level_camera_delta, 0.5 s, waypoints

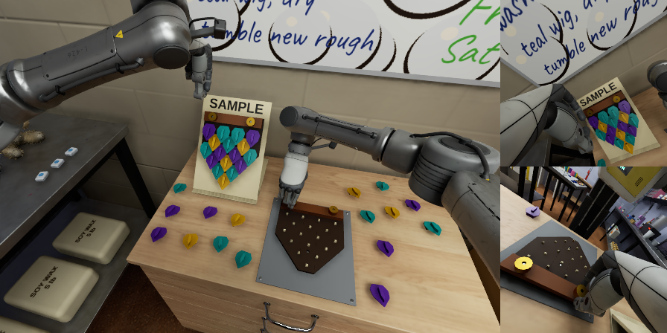R 130 587 463, 0 100 0, -38 0 -93, 11, tips 15 32 135, 16 72 136, 7 47 80, -11 43 71. L -105 271 527, 0 100 0, -9 0 -100, 5, tips 17 -35 122, 19 -66 124, 7 -47 80, -11 -44 71. Base. Camera 632, 0 69 72, 100 0 0

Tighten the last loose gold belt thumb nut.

R501501500500595499489t501512496i502489497m500500495r500501495 L501500500500500500499t500500500i500500500m500500500r500500500
